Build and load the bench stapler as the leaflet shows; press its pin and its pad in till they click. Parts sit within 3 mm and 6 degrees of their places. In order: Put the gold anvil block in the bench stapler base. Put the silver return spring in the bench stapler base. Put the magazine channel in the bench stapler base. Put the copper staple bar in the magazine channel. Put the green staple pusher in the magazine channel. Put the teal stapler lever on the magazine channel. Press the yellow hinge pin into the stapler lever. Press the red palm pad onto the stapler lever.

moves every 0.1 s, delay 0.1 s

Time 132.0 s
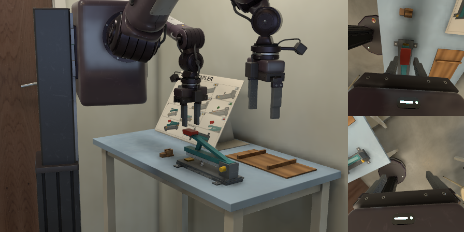C512 R551560530500600500525500403110e504470475 L513591648500600500583500556041e470498705

L489488536
L491494530
L493496521
L497497510
L499499502
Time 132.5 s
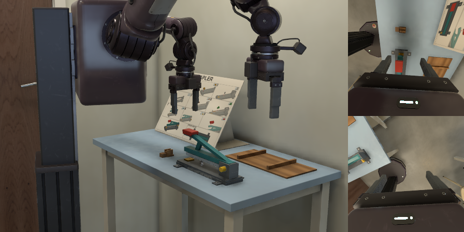C512 R551560530500600500525500403110e504470475 L509585663500600499583500556080e454501709

hold
hold
hold
hold
hold
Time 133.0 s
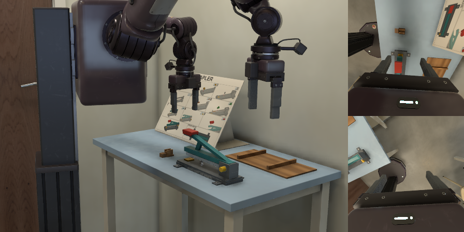C512 R551560530500600500525500403110e504470475 L509585663500600500583500556080e454501709

hold
hold
hold
hold
hold
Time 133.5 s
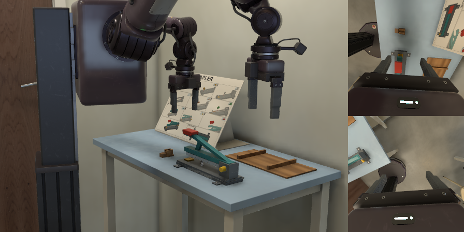C512 R551560530500600500525500403110e504470475 L509585663500600500583500556080e454501709

done
